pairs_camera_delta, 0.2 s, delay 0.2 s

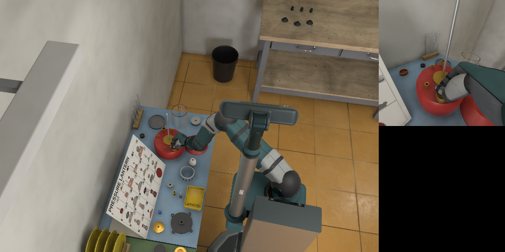R -91 112 1975, -52 57 63, -19 -80 57, 0, tips 23 49 119, 16 54 124, 7 45 63. Base. Camera 1763, 0 -58 -81

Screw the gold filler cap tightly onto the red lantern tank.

position x=+4 y=+3 z=+1 rotation rx=-0.2 ry=+0.3 rz=-0.4 thumb thumb_x=-8 thumb_y=-7 thumb_z=+5 index index_x=-1 index_y=+5 index_z=+1 middle middle_x=-1 middle_y=-1 middle_z=+11 | base forward=+0 left=+0 turn_left=+0.0
